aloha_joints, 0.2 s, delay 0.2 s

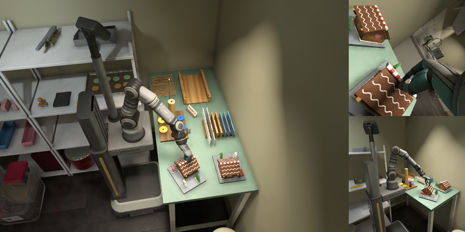R joints 16 6 -15 130 -73 30 99, 356 -276 974, -7 -16 -98, 36 -93 13, 2, tips 12 28 104, 13 49 105, 6 37 55. Torso joints 571. Base. Camera 176 -985 2243, 10 64 -77, 99 -17 -1
[0.273, 0.112, -0.266, 2.275, -1.282, 0.530, 1.722, 0.03, 0.012, 0.028, 0.104, 0.013, 0.049, 0.105, 0.006, 0.037, 0.055, 0.571, 0.000, 0.000, 0.000]

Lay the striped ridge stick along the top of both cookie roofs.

[0.275, -0.015, -0.254, 2.253, -1.107, 0.610, 1.493, 0.25, 0.012, 0.014, 0.104, 0.012, 0.063, 0.105, 0.006, 0.037, 0.059, 0.572, 0.000, 0.000, 0.000]
